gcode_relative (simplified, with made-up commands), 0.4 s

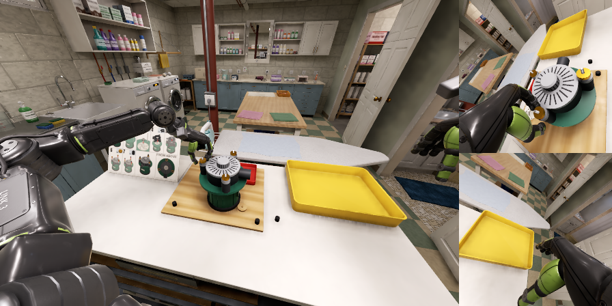R 578 -236 1210, -1 0 -100, 100 -4 -1, 96, tips 15 -12 123, 21 106 124, 4 106 125, -13 107 122, -28 104 102. L 480 367 1078, 0 1 -100, -90 44 1, 31, tips 15 -23 124, 22 -67 125, 6 -70 125, -10 -40 66, -21 -39 59. Base. Camera 102 46 1423, 74 39 -55, 47 -88 0

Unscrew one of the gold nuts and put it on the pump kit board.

T1 G91 G1 X-0.1 Y-1.8 Z-0.3
T2 G91 G1 X0.1 Y-1.5 Z1.3 A-0.1 B-0.2 C-38.2 S18.7
T2 M100 (thumb) 0.1 -10.9 0.0
T2 M100 (index) -0.4 11.3 -0.7
T2 M100 (middle) 0.0 10.9 0.0
